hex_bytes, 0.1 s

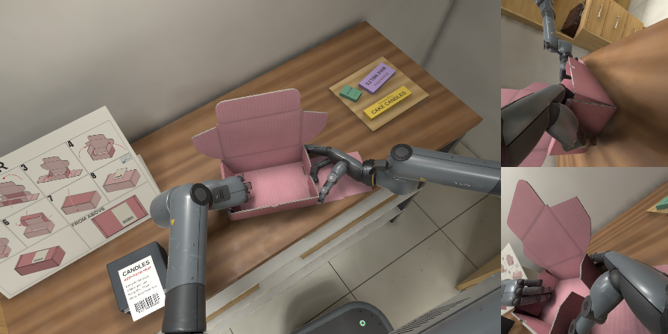R 82 821 418, -91 27 -32, -30 12 95, 96, tips 13 -28 114, 32 128 111, 6 126 120, -12 38 104. L -101 831 378, 0 85 52, -98 10 -16, 23, tips 14 -17 125, 25 -59 123, 6 -56 124, -13 -44 66. Base. Camera 858, -7 88 48, 100 7 0

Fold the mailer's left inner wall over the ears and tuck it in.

8008008008008008000008008008008008008008008008008008008007F280C7D27D18507F4EC78008008008037F280A8008008008017F27F3800800800
